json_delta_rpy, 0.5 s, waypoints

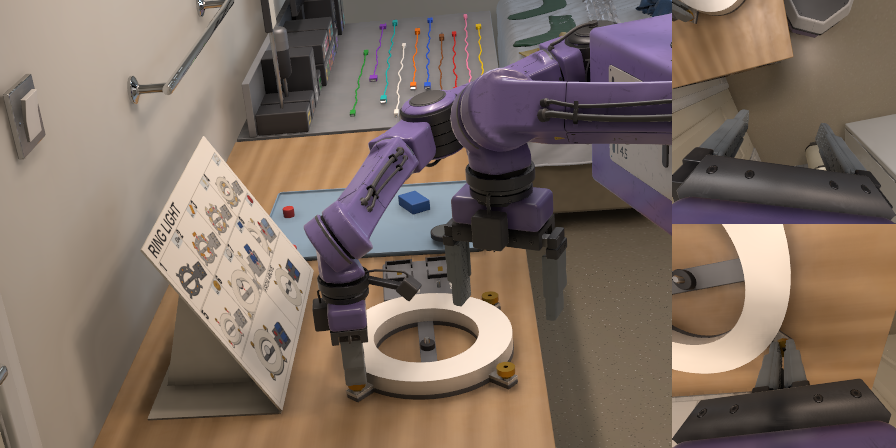R 579 21 40, 0 0 -100, 25 97 0, 9. L 469 328 282, 0 0 -100, -72 69 0, 94. Base. Camera 855 1316 868, -19 -89 -41, -96 26 -12

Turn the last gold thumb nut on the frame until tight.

{"right": {"position": {"x": 0.2, "y": 0.1, "z": -0.2}, "rotation": {"roll": 0.0, "pitch": 0.0, "yaw": -43.1}, "grip": 0.10}, "left": {"position": {"x": 2.5, "y": 0.2, "z": -1.4}, "rotation": {"roll": 0.0, "pitch": 0.2, "yaw": 0.0}}}
